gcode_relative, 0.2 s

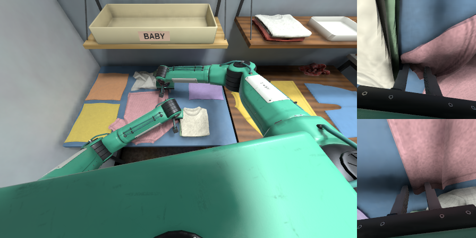R 718 -41 17, 33 -7 -94, 18 98 0, 32. L 494 -50 17, 34 -6 -94, 18 98 0, 30. Base. Camera 121 -12 646, 49 -9 -87, -18 -98 0

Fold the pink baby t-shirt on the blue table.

T1 G91 G1 X-0.2 Y0.0 Z-0.6 A0.0 B0.0 C0.0 S32.0
